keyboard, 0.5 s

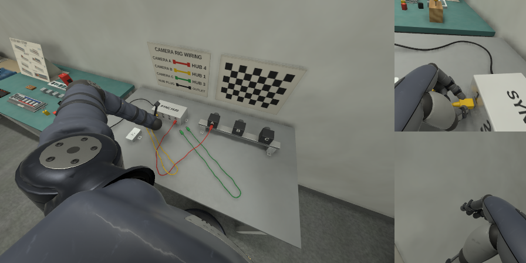R 525 238 112, 4 45 89, 91 -39 16, 96, tips 15 -12 123, 21 106 124, 4 106 125, -13 107 122, -28 104 102. L -286 650 620, 17 71 68, 96 3 -26, 2, tips 12 -35 122, 16 -59 125, 7 -45 63, -10 -43 56, -22 -42 51. Base. Head 34 53. Camera 695, 0 80 60, 100 0 0

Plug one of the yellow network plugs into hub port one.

R> d1 f1 w3 L> r2 w2 x2
